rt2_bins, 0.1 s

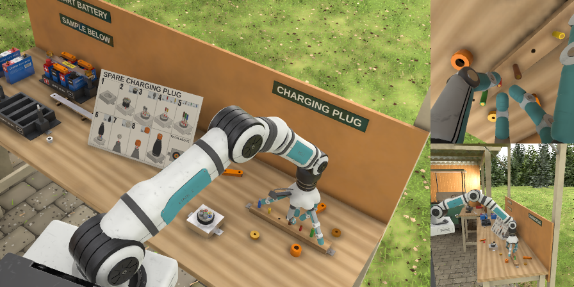R 621 -328 84, 0 1 -100, 91 -41 0, 19, tips 0 -17 147, 111 -36 131, 10 14 147, -10 14 147, -113 -37 129. Base. Camera -404 -348 1207, 73 22 -65, 33 -94 5

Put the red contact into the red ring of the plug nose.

0 129 125 120 127 128 127 225 128 128 128 128 128 128 128 128 128 128 128 128 128 128 128 128 128 128
